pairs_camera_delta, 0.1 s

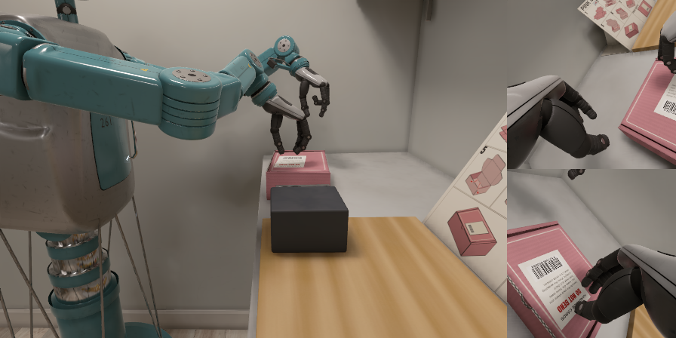R 90 -52 807, 4 96 28, 100 -6 7, 22, tips 15 28 125, 24 65 126, 6 65 126. L 182 -168 954, 2 99 16, -80 -9 60, 18, tips 15 -24 124, 15 -70 126, 6 -44 74. Base. Camera 1118, -4 -96 -28

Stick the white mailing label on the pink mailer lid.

R: position x=-14 y=-9 z=-18 rotation rx=+0.3 ry=+2.3 rz=-0.8 grip=+6 thumb thumb_x=+0 thumb_y=-3 thumb_z=+0 index index_x=+0 index_y=+4 index_z=+0 middle middle_x=+0 middle_y=+4 middle_z=+0 | L: position x=+0 y=+0 z=+0 thumb thumb_x=+0 thumb_y=+0 thumb_z=+0 index index_x=+0 index_y=+0 index_z=+0 middle middle_x=+0 middle_y=+0 middle_z=+0 | base forward=+0 left=+0 turn_left=+0.0
